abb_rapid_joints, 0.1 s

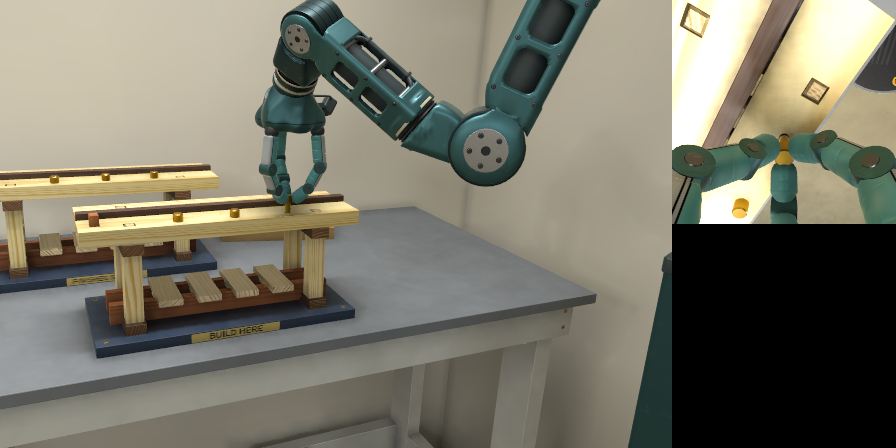R joints -28 12 115 -30 -98 -141, 442 131 199, 0 0 -100, -92 38 0, 9, tips 0 -12 152, 11 6 152, -11 7 152. Torso joints 812. Base. Camera -222 762 425, 64 -71 -28, -73 -68 5
MoveAbsJ [-28.0,12.0,114.8,-30.1,-97.5,-141.4], vmax, fine, tool0;
g_MoveTo 8.8;
Set_thumb [0.0,-12.2,152.1];
Set_index [10.9,6.3,152.3];
Set_middle [-11.5,6.6,151.8];
Set_torso [812.2];
Set_base [0.0,0.0,0.0];

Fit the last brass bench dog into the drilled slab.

MoveAbsJ [-28.0,11.7,114.5,-30.1,-97.0,-141.1], vmax, fine, tool0;
g_MoveTo 0.0;
Set_thumb [0.0,-2.9,146.9];
Set_index [-1.2,-0.7,145.3];
Set_middle [-0.4,0.6,145.8];
